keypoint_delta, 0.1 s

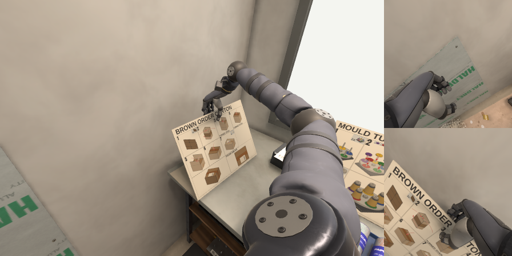R 91 384 689, 10 99 -7, -78 12 61, 34, tips 15 22 124, 21 71 125, 4 71 125, -12 71 122, -28 73 109. L -419 211 93, 0 100 0, 69 0 -73, 30, tips 15 -24 125, 21 -70 125, 4 -70 125, -12 -70 122, -27 -72 109. Base. Head -51 33. Camera 1410, 0 54 84, 100 0 0

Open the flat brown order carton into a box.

R499490502t500500500i500499500m500500500r500500500l500500500 L500500500497500503503500497t500500500i500500500m500500500r500500500l500500500 B500500500
